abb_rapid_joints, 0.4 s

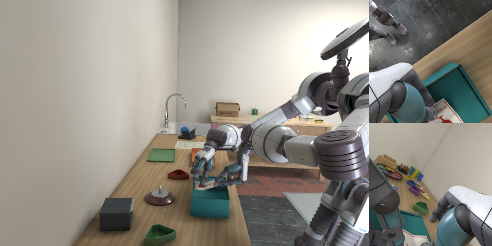R joints 60 28 -60 101 47 -40 7, 707 120 119, 25 34 -91, 53 74 42, 29, tips 22 25 153, 22 94 155, 8 54 93. L joints 86 46 -93 125 49 -78 -104, 612 107 113, 85 -12 -51, 50 -7 86, 0, tips 22 -49 153, 25 -64 155, 9 -56 78. Torso joints 538. Base. Camera 829 1202 598, -5 -98 -20, -100 4 3
T_ROB_R: MoveAbsJ [60.3,28.3,-59.9,101.2,47.4,-40.2,7.1], vmax, fine, tool0;
T_ROB_R: g_MoveTo 28.9;
T_ROB_R: Set_thumb [21.8,24.7,153.0];
T_ROB_R: Set_index [21.9,93.5,154.7];
T_ROB_R: Set_middle [8.4,54.4,92.9];
T_ROB_L: MoveAbsJ [86.1,45.9,-93.1,124.7,49.0,-78.1,-104.2], vmax, fine, tool0;
T_ROB_L: g_MoveTo 0.0;
T_ROB_L: Set_thumb [22.2,-48.5,152.6];
T_ROB_L: Set_index [25.3,-64.0,154.8];
T_ROB_L: Set_middle [8.6,-55.6,78.4];
Set_torso [538.4];
Set_base [0.0,0.0,0.0];

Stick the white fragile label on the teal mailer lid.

T_ROB_R: MoveAbsJ [60.0,28.2,-59.9,100.8,47.3,-39.4,6.6], vmax, fine, tool0;
T_ROB_R: g_MoveTo 33.2;
T_ROB_R: Set_thumb [20.7,20.2,154.2];
T_ROB_R: Set_index [21.8,93.0,154.6];
T_ROB_R: Set_middle [8.3,54.6,92.3];
T_ROB_L: MoveAbsJ [86.4,45.7,-92.8,124.5,49.5,-78.1,-104.5], vmax, fine, tool0;
T_ROB_L: Set_thumb [22.2,-47.5,152.6];
T_ROB_L: Set_index [25.1,-65.1,154.8];
T_ROB_L: Set_middle [8.6,-55.1,78.6];
Set_base [0.0,0.1,0.0];
